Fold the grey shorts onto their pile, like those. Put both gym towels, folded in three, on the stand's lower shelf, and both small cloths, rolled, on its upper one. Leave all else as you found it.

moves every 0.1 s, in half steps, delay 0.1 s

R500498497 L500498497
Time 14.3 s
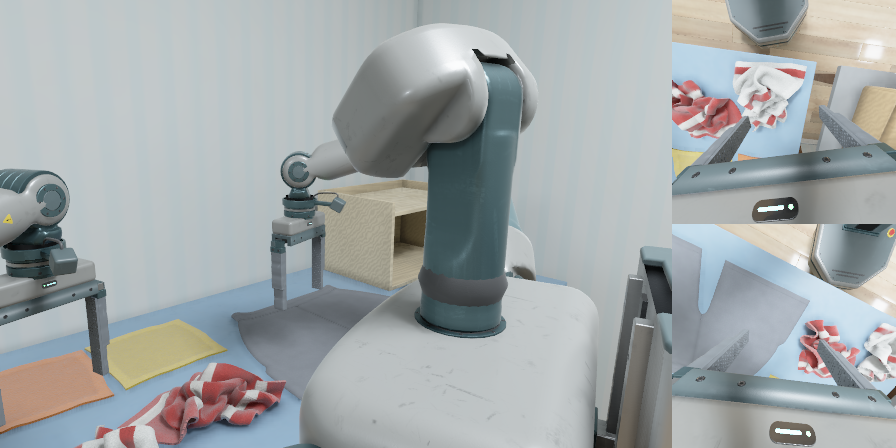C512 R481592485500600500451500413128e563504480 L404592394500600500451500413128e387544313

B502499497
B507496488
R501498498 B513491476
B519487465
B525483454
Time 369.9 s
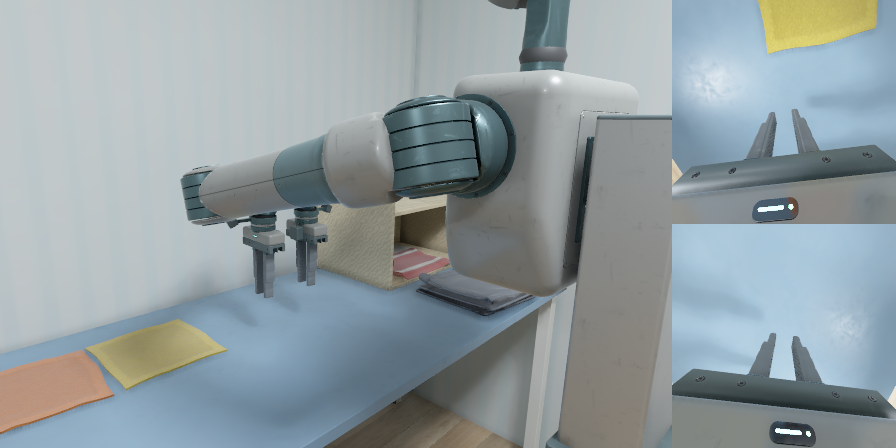C512 R474613566500600500567500426030e557511566 L448613543500600500433500574029e445533459

B541559506
B540558506
B540557505
B538554505
B536552505
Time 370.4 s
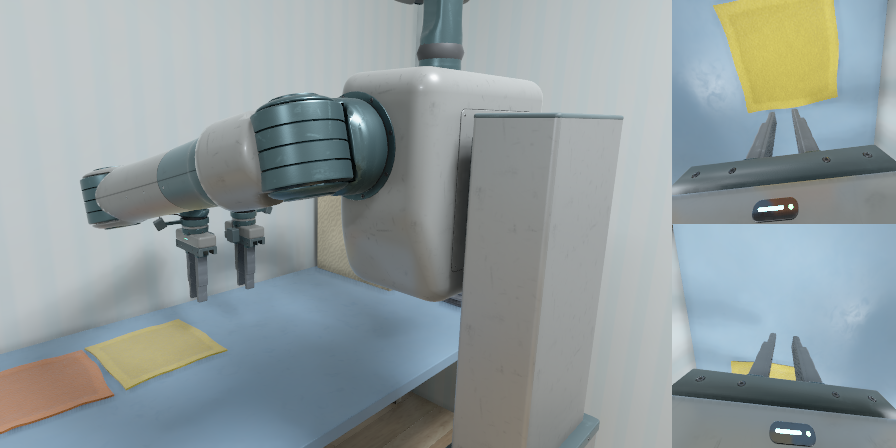C512 R433613558500600500569500427030e516510560 L408613534500600500432500573029e406533451

B534548505
B531544505
B528540504
B524535503
B520529503
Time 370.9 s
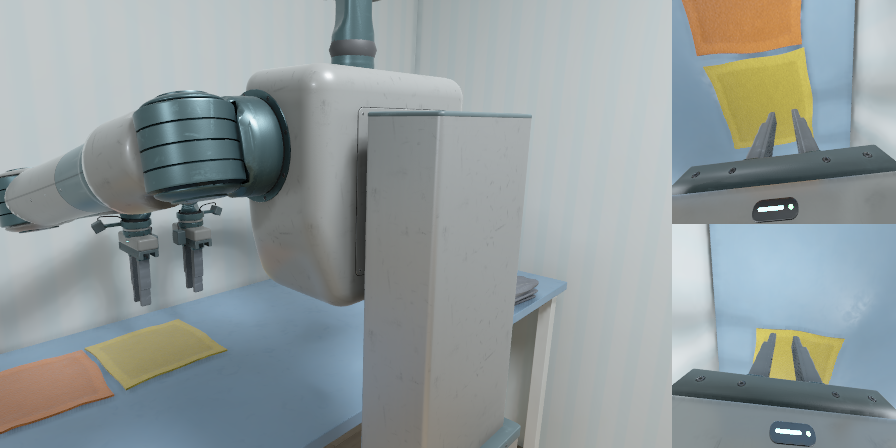C512 R404613552500600500570500428030e483510555 L379613528500600500430500572029e374533443

B516523503
B512517502
B508511501
hold
hold
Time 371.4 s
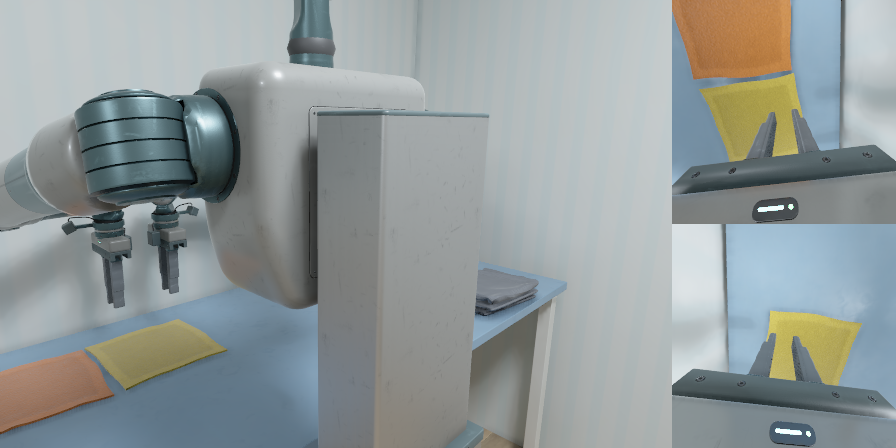C512 R388613549500600500570500429030e468510552 L363613524500600500430500571029e360533440

hold
hold
hold
hold
hold
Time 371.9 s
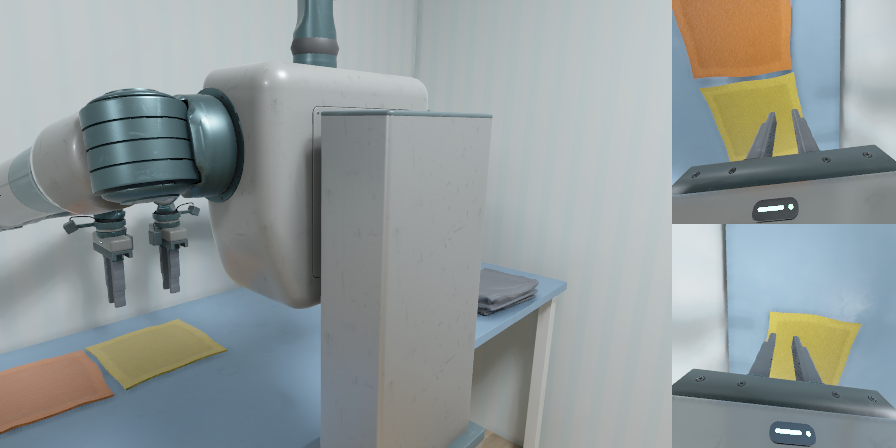C512 R389613549500600500570500429030e468511552 L364613525500600500430500571029e360533440

hold
hold
R492522504498500499500 L492520501498500499500
R481546508495500496500 L481544505495500496500
R471566510493500492500 L473566509493500492500
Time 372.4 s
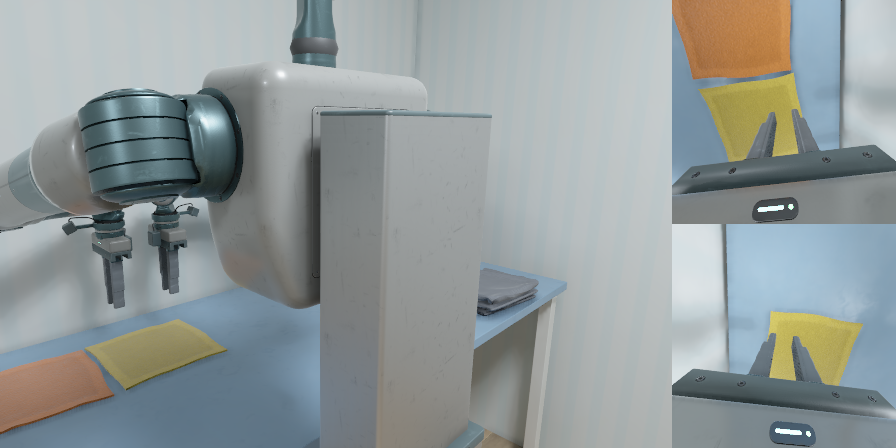C512 R388614550500600500570500429030e467511552 L363614525500600499430501571029e360533440

R468572511493500492500 L470572512493498492500
R473574509495500493500 L474574510495498493500
R479576507495500496500 L481574508495500496500
R488576506497500498500 L488574506497500498500
R493574505 L493574502
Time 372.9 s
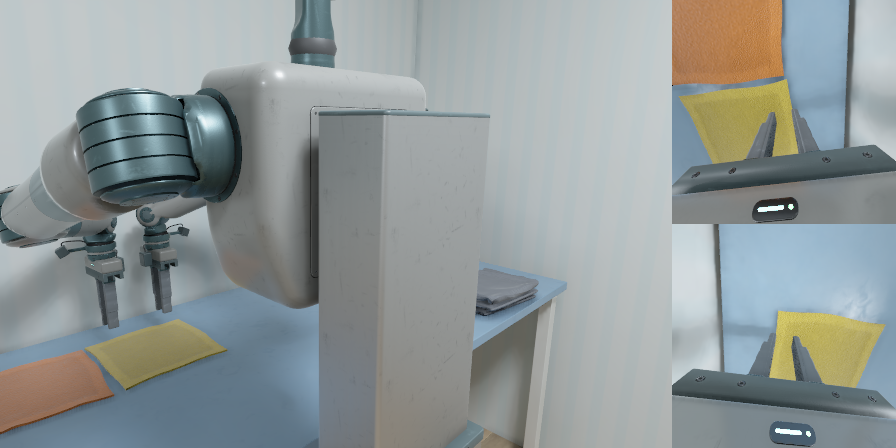C512 R382630552505600494570492429030e457528541 L358630527506600495430508571029e369541448

R499554502 L498554499
R501528498500500500500
hold
hold
hold
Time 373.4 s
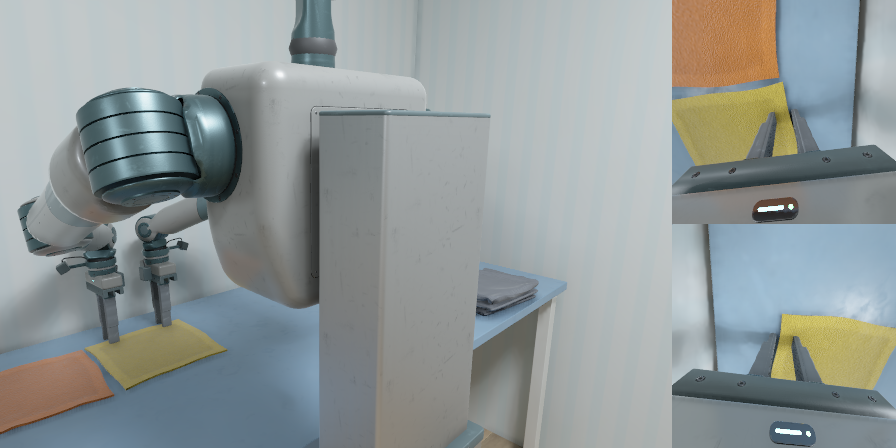C512 R381639553506600493570491429030e452538533 L357639528506600494430509571029e377546453

hold
R504498498
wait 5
R504500498 L502500497
R505502497 L504502495
R505502497 L504504495
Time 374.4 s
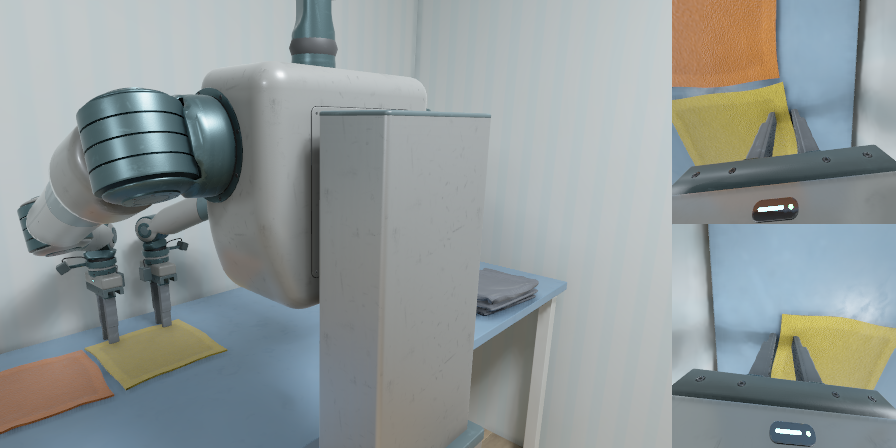C512 R381639553506600493570491429030e452538532 L357639528506600494430508571029e377546453

R505502497 L504504495
R505502497
R505502497 L502502497
R505502497 L502502497
hold
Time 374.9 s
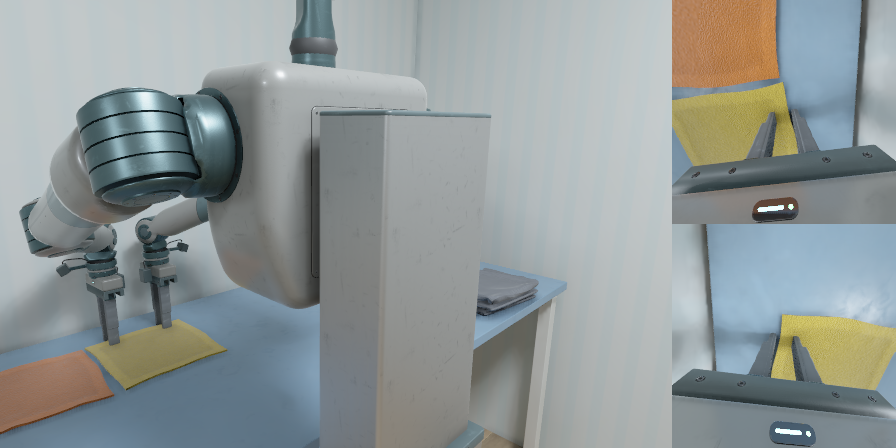C512 R381640553506600493570491429030e452539531 L357640528506600494430508571029e377546453

hold
hold
R505502497500500500496 L504500495500500500496
L504502495
R507502495500500500496 L505502494500500500492
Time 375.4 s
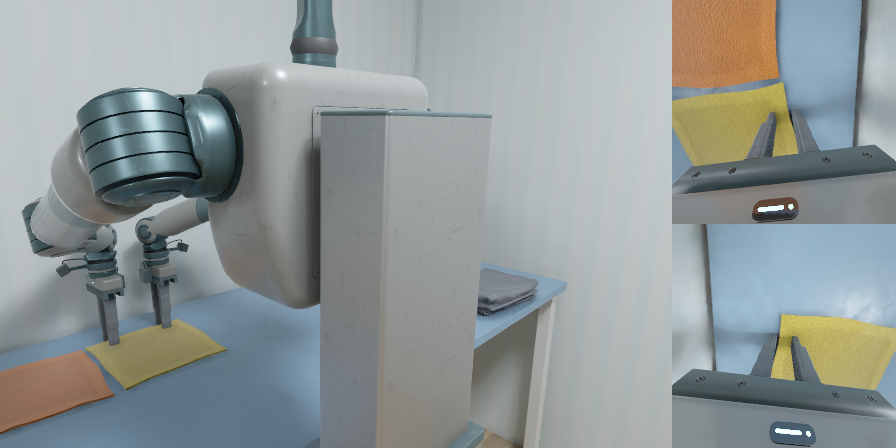C512 R381640553506600494570491429027e452539531 L357640528506600494430508570029e378547454

R508502493 L505502494
R508500493500500500495 L505502494500500500495
R508502493 L506502492
R509502495500500500495 L506502492500500500495
L506502492
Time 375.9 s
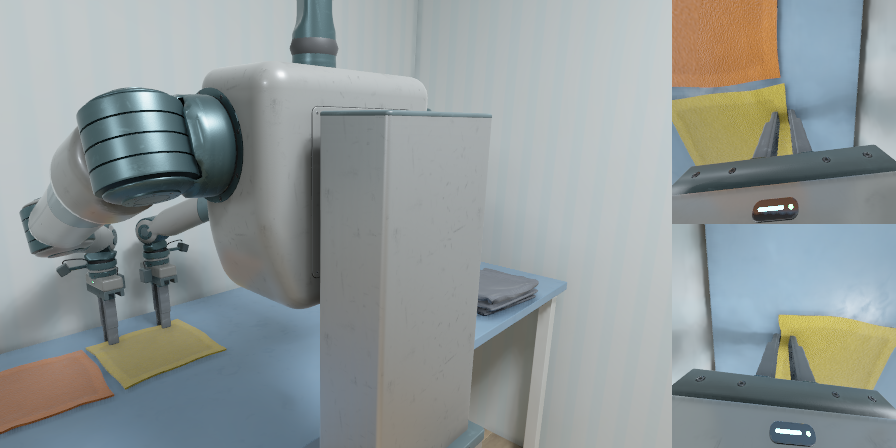C512 R382640552506600494570491429018e452539532 L357640527506600494430509570018e377547453

R509502492500498500495 L506502492500500500495
L506502492
R509502492500500500497 L507502491500500500497
hold
R511504493 L507506491
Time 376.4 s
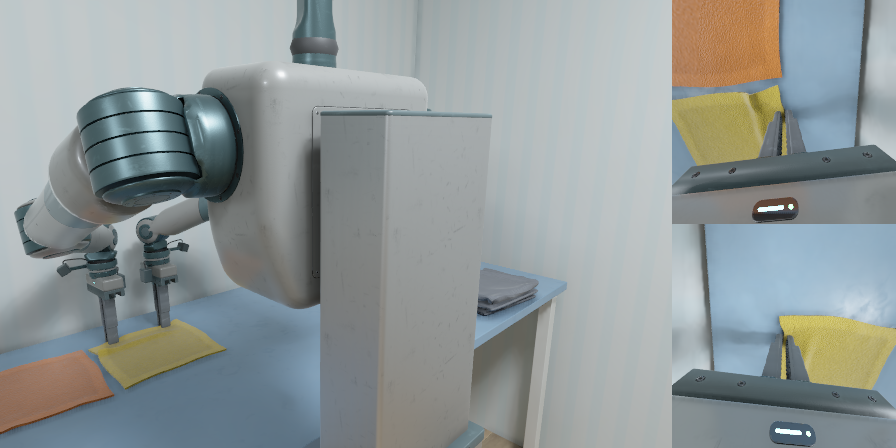C512 R382640552506600494570492430007e453538534 L358640527506600494429508570007e376547452

L506504492
R509504495 L506504492
hold
R508502496
hold
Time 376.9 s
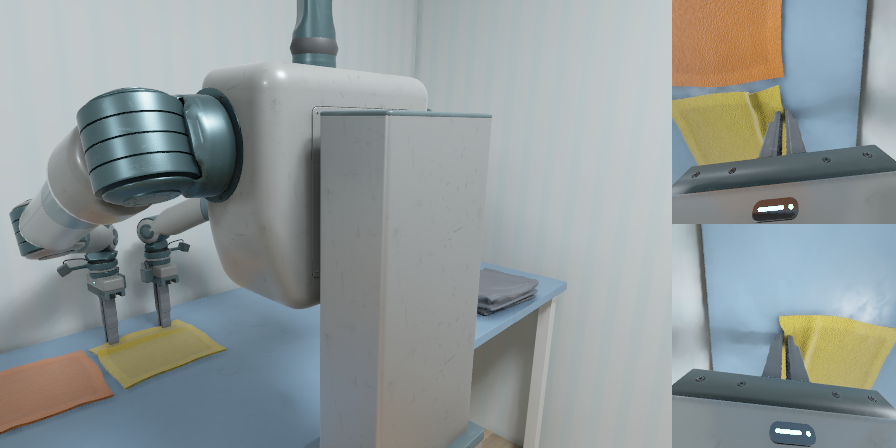C512 R383640551506600494570492429007e455537535 L358640526506600495430508571007e375547451

hold
R505504497
hold
hold
hold
L504502495
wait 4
R505494497503500502500 L504494495500500503500
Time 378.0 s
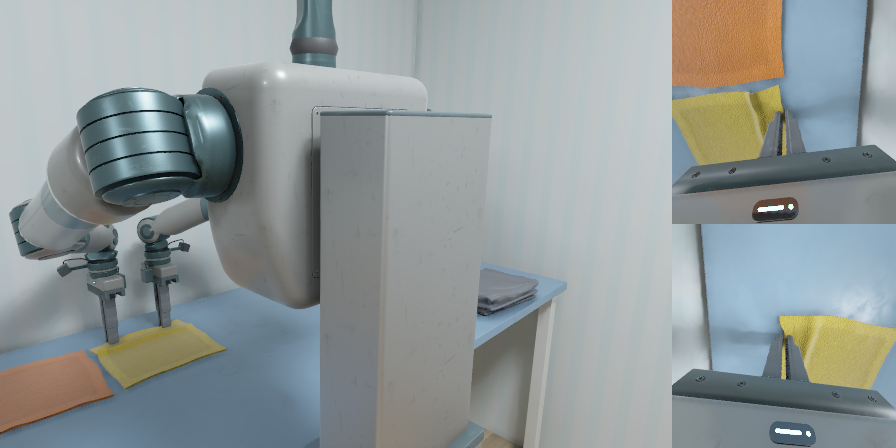C512 R383639551506600494570491429007e455537535 L358639526506600494430508570007e375547451

R507486495506500505500 L504486495503500505500
R508478496509500507500 L504478495507500508500
R508472496511500509500 L504472495510500510500
R505470497513500510495 L502470494511500512495
R507472495514500514500 L505472494514500514500
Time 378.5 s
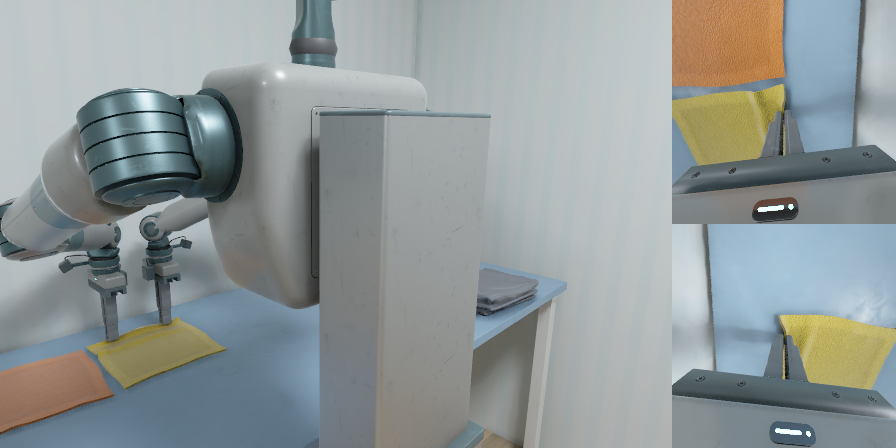C512 R383636551502600499570498429004e459533541 L359636526501600498429502571004e370546446

R508474493516500515500 L506474492516500515500
R509474492516500518500 L507474491518500517500
R509474492516500518500e520458526 L507474491519502518500
R509474492516498518500 L509474492518500517500
R508482493513498513500 L508482493513500513500
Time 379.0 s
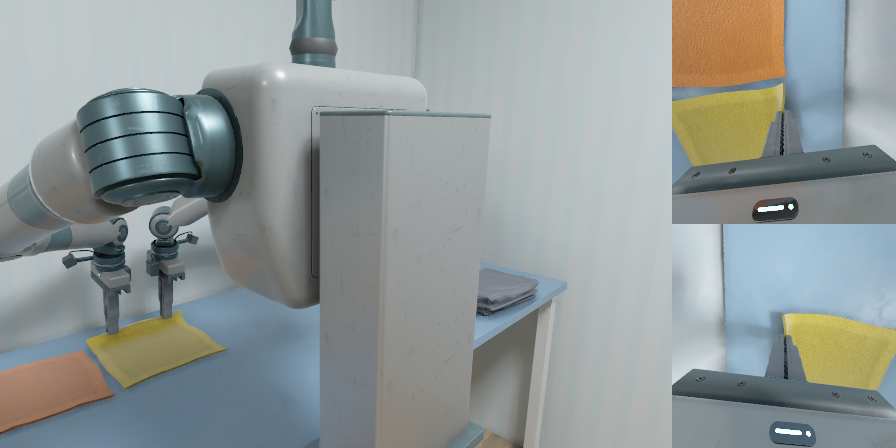C512 R384631550490599511570515430002e465524549 L360631525490599510430486570002e362544436

hold
hold
hold
L501498498
hold
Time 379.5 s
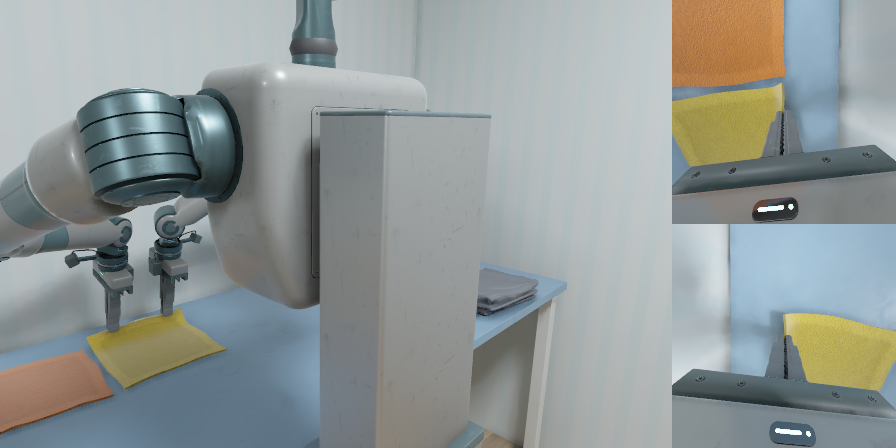C512 R385630549486598515569520431002e467519551 L360630524486598514431480569002e359544432

hold
hold
R502498497
hold
hold
R504498498
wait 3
R507496495509502507500 L505498494508500509500
R510496490518502517500 L509498489516500518500
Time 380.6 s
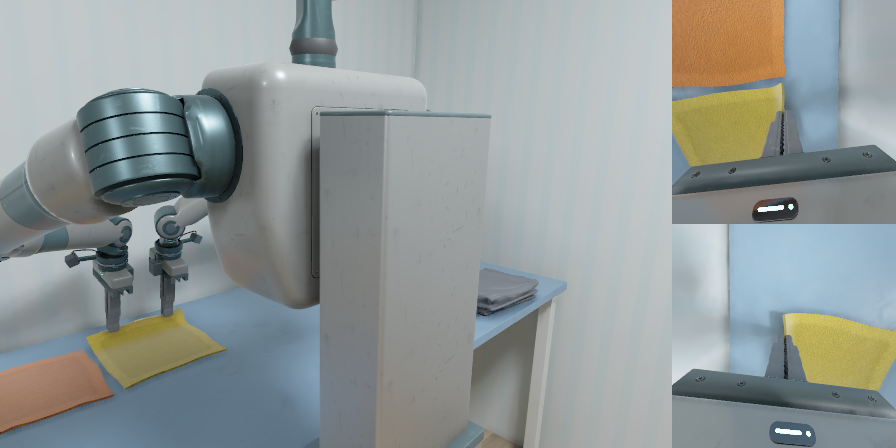C512 R385630549486598515569520431002e467519551 L360630524486598514431480569002e359544432

R515496484524500524500 L514498483524500524500e483510461
R518498481526500526500e520508513 L517496482527500527500
R519500482526500526500e530530517 L517500482527500527500
R517504485526500526500e530546514 L517504482526500526500
R514504486527500527500e522548507 L517506485526500526500
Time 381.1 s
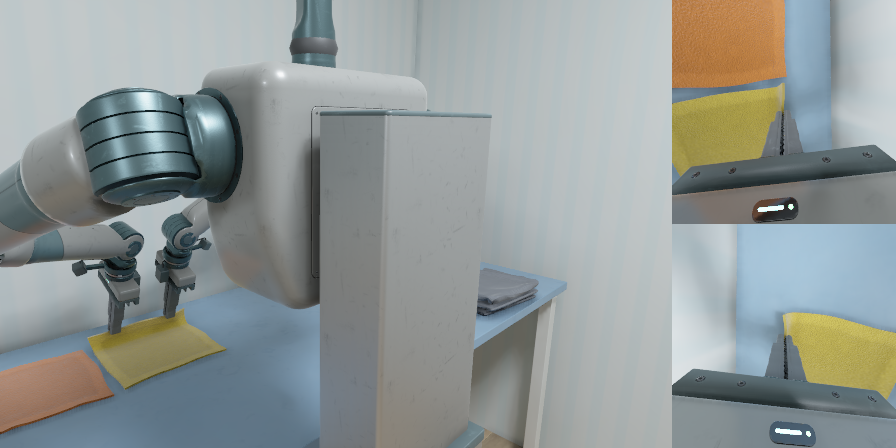C512 R388630547472592529565540435002e471518554 L362630522471591528435460565002e356546425

R514506486527500527500 L515506484527500527500
R517506482527500527500 L517508482527500527500
R517506482527500527500 L517508482527500527500
R517508482527500527500 L517510482526500526500
R515512484526500526500 L515510484524500524500
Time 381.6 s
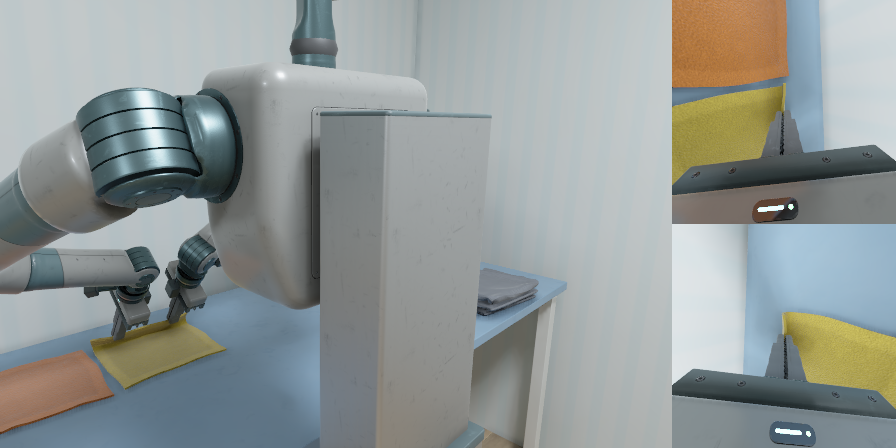C512 R391631544457578545555562445002e475528555 L366631519456578544445437555002e356554418

R515514484524500524500e516574487 L514512486523500523500
R515514484523500523500e522582485 L515514484523500523500
R517514485523500523500e522582482 L517514485523500523500
R517512485521500522500 L517512485523500523500
R512508489516500515500 L513508490
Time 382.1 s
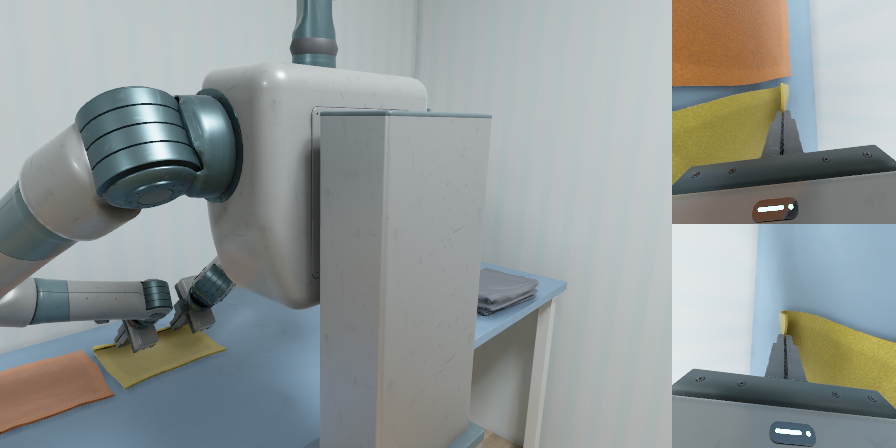C512 R394634540445561556543579457002e478543552 L368634516444562556457421544002e360564413

L508504493508500509500
R502500497505500504500
hold
hold
hold
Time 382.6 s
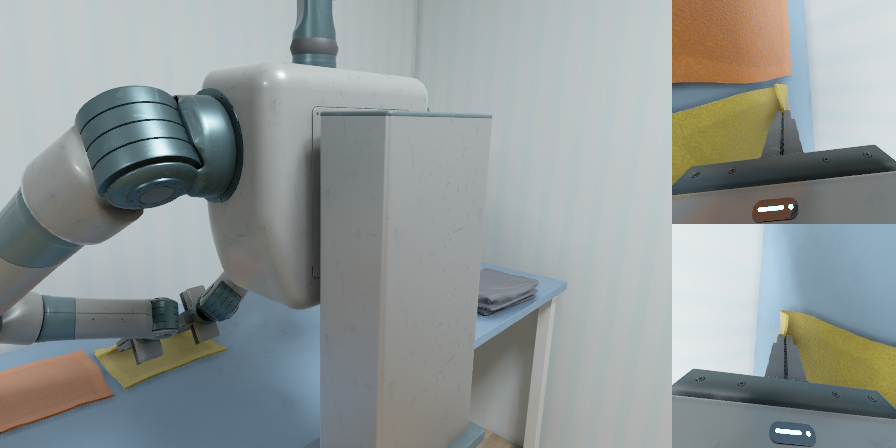C512 R395636539441553560538585462002e479549550 L370636514440554559462416538002e363569411

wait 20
R498496503498500499500 L496496502498500499500
R494494508497500498500 L492494507498500496500
R488492511494500495500 L488492511497500495500
R487492513494500495500 L488492511495500493500
R487496513 L487494513495500496500
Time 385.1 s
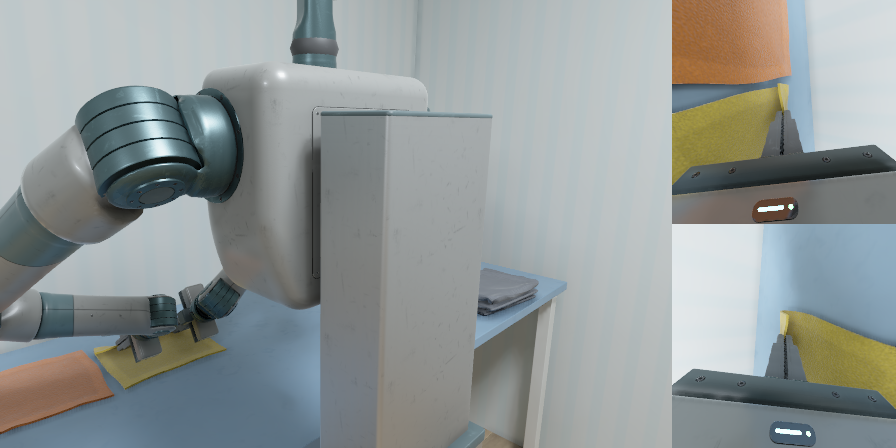C512 R394635540441555559539583461002e479548551 L369635515441556559461417539002e362567412

R489498514497500498500 L487498513497500498500
R489502514497500498500 L486502514497500498500e498488516
R489502514 L487502513
hold
hold
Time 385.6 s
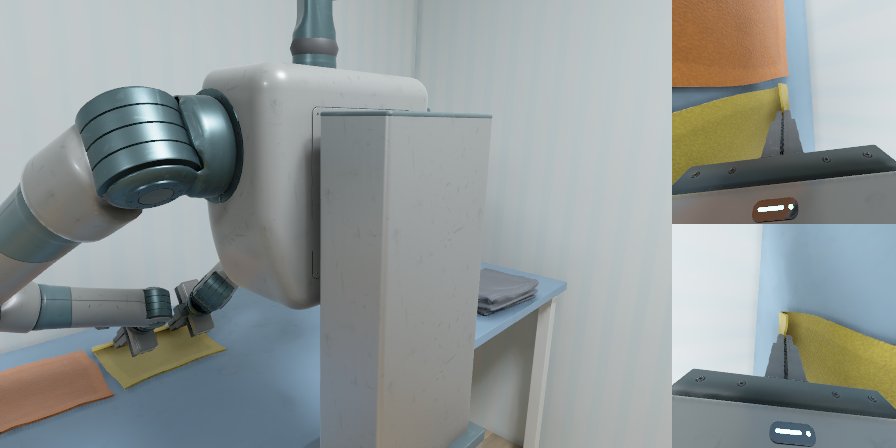C512 R391635543443559557541581458002e479546552 L366636518443559557458419542002e361565414

L500498500
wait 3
R500498500
L500500500
R500498500
hold
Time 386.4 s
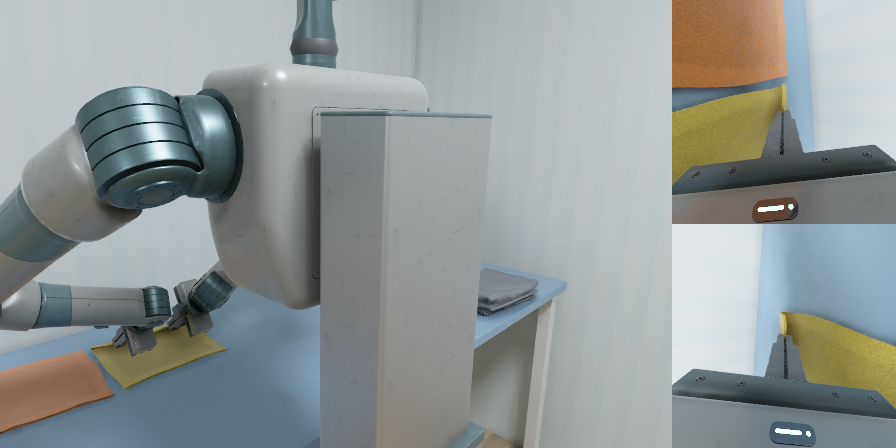C512 R390636544443559557542581458002e479546552 L365636519443559557458419542002e361565414

hold
hold
R503498500500500500510 L501496498500500500510
R504498498500500500508 L502496497500500500508
R505496497
R505494494498500499504 L507494495498500499504
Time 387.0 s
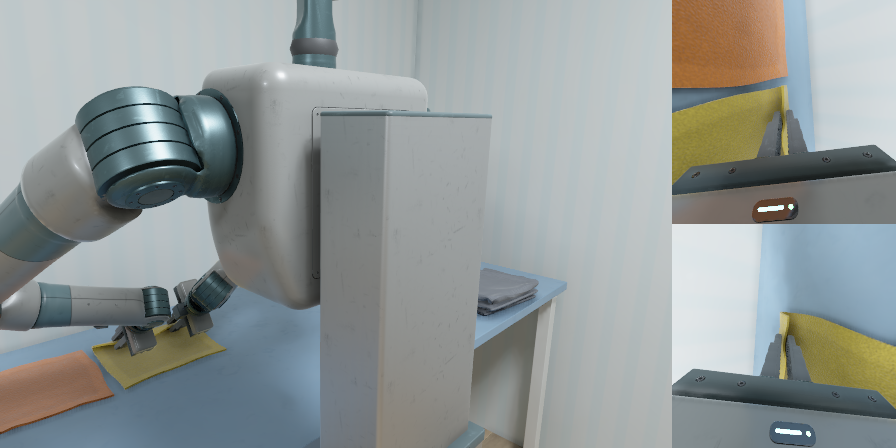C512 R390636544443559557542581458010e479546552 L365636519443559557458419542010e361565414

R510488490497500495500 L510488490495500496500
R513480487492500491504 L514480486491500493507
R513474487484500482500e495448516 L513474487482500483500
R509474492476500476504e491432518 L509474492476500476503
R502474497471500472500e491426518 L504474498471500472500
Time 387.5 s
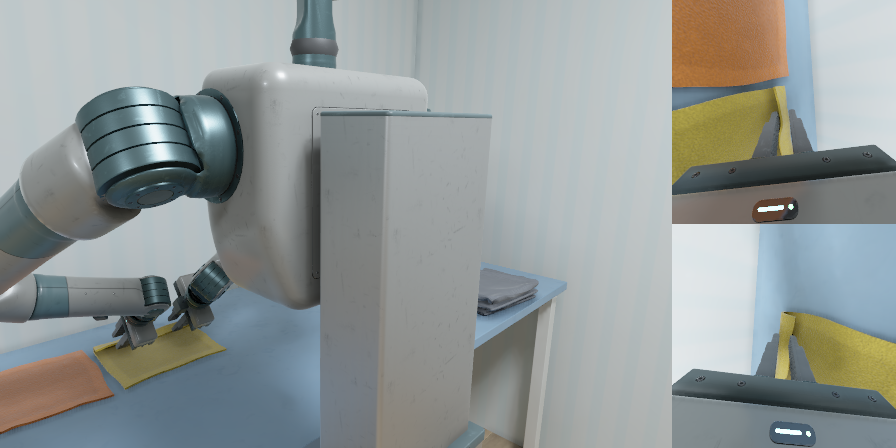C512 R392633542447566554547575454022e479542553 L367633517447566553454425547022e359562414

R500478500468500469500 L499478502468500469500
R498484503468500469500 L496484505468500469500
R496492505468500469500 L496492505469500468500
R495498506469500468500 L495498506469500468500
R489498507467500468500 L494500508468500467503
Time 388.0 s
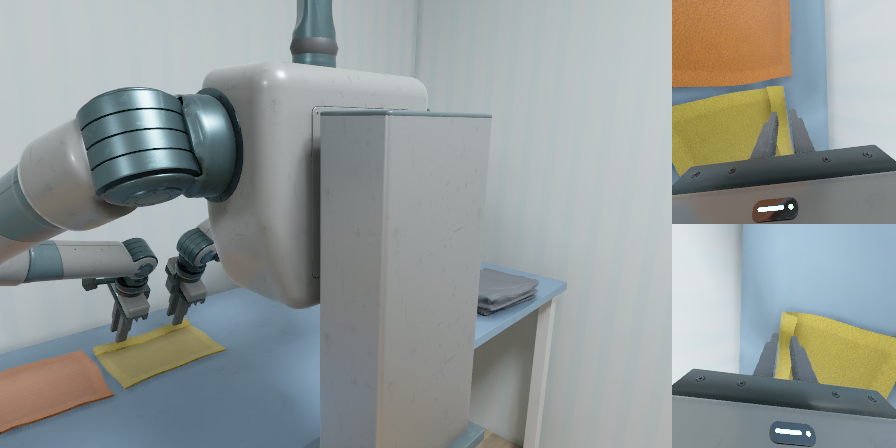C512 R392630543464586537561552440022e478528556 L366630518463586536440449561022e355551419

R489498507467500468500 L493498509468500467500
R489498507467502468503 L493498509469500468500
R491498508468502469500 L493496509469500468500
R489496507468500469500 L493498509468500469500
R492496507468500469500 L493496509468500469500
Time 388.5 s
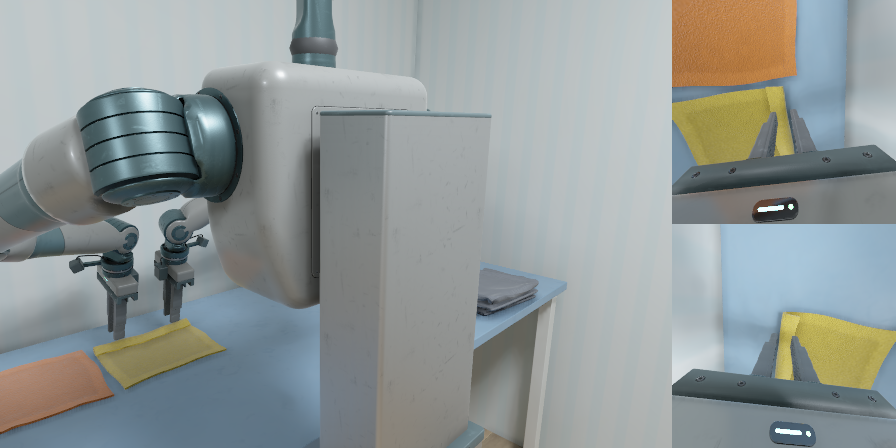C512 R389630545485598516569522431025e472523554 L364631520485598515431479570025e357544428

R492496507468500469500 L493496509468500469500
R492496507468500469500 L493494509469500468500
R493496505470500471500 L494494508471498469500
R496496502478500480500 L499494504479500478500
R500496497
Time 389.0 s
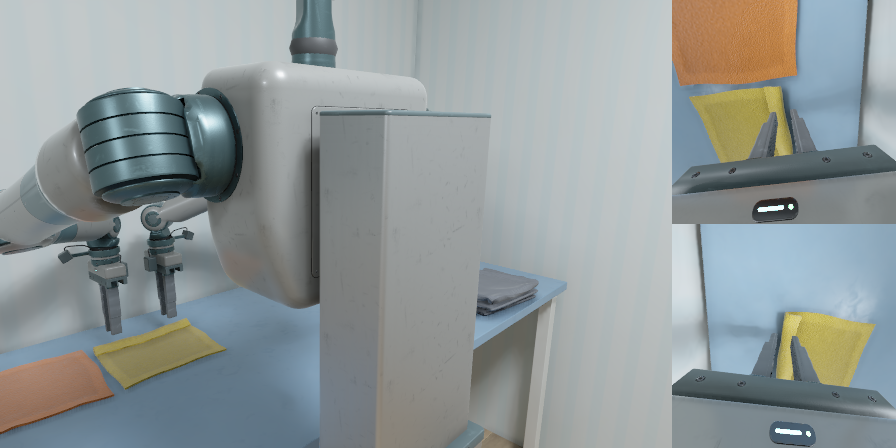C512 R387630547507600494570490429025e463529546 L362630522507599492430511571025e366542443

L502496497497500498500
hold
hold
hold
R505506497502500501509e497500495 L505506494502500504510
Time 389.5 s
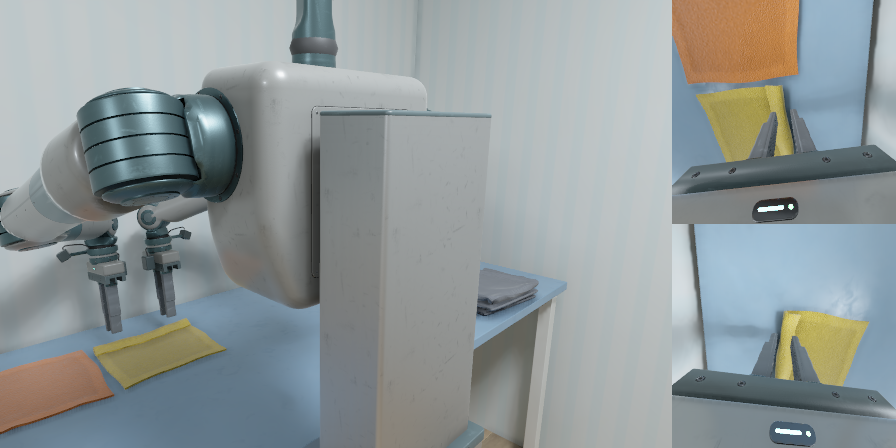C512 R387630547510599490570486430025e459531542 L362630522510599489430515570025e369542447

R509512492503500502518 L510510490503500505518
R514514488506500505500 L514516486506500505500
R515516484505500507509 L515516484506500505509e486508479
R515518484505500507500 L517518482506500505500
R514520486505500507500 L515520484506500505500
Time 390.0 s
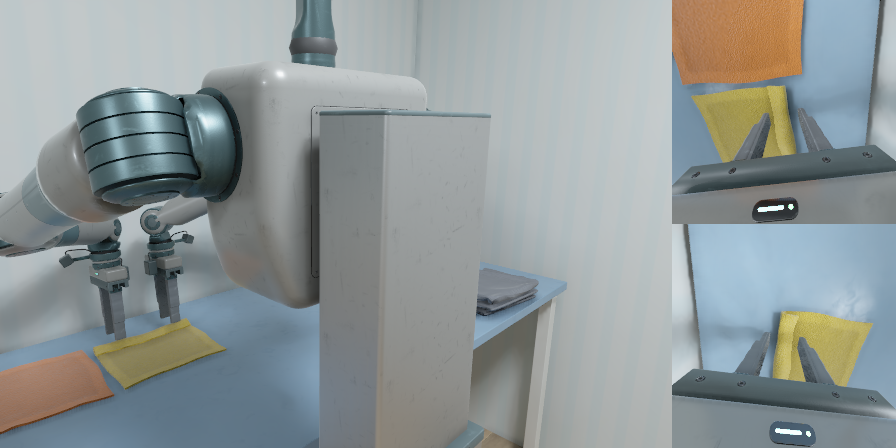C512 R389633545507599493570490429052e461530544 L364633520507599492430510571052e367544443

R512522492 L512522489505500504500
R508524493503500502500 L507526491
R504526495503500502500 L505526497503500502500
R502526497 L504526498
R501518498
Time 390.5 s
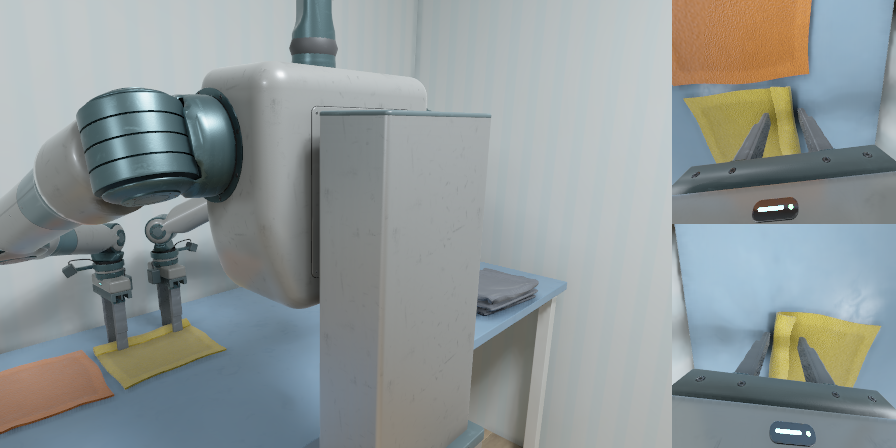C512 R390638544505600496570494429052e464532546 L365638519504600495430507571052e365546440

L501508498
hold
R502498497
hold
hold
R500498500500498503496 L500498500500500503496
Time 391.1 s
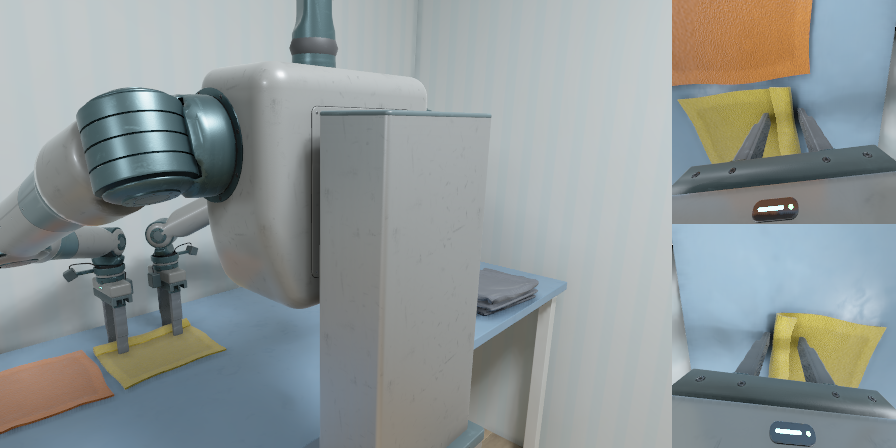C512 R390640544505600496570494429052e464533545 L366640519504600496430506571052e366547440

R499496502500498503492 L499498502500500503492
R498496503 L498496503
R498496503502500501496 L498496503502498501496
R496498502 L498496503
R497498500500500500496 L496498502500500500496
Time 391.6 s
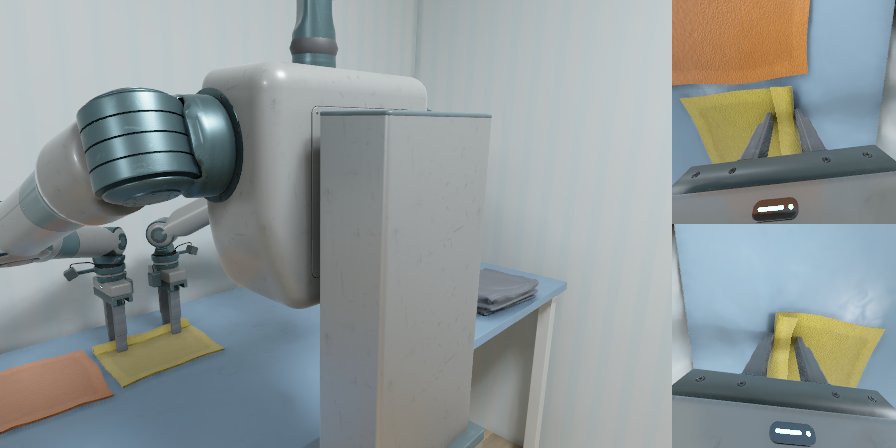C512 R390640545503600496571495430040e464533545 L365640520503600496429505571040e366547440

R498498503 L496498502500500500500
R499498502500500500496 L499498502500500500496
R498498503 L499496502
R499498502500500500496 L499496502500500500496
R498496503 L498498503
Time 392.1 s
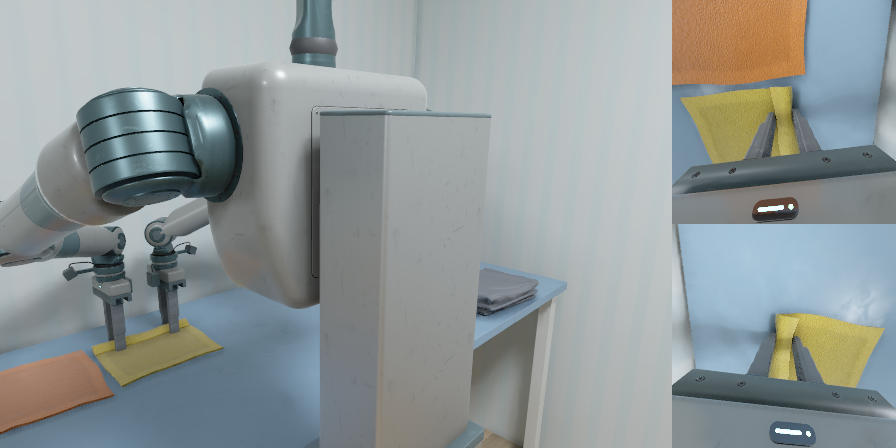C512 R388640545504600496571495430029e463534544 L364640520503600496429505570029e366547441

R498498503500500500496 L498498503500500500496
R499498504 L498498503
R500498503502500501496 L499498502502500501496
R499496502 L498498503
R498496503502500501496 L499498502500500500496
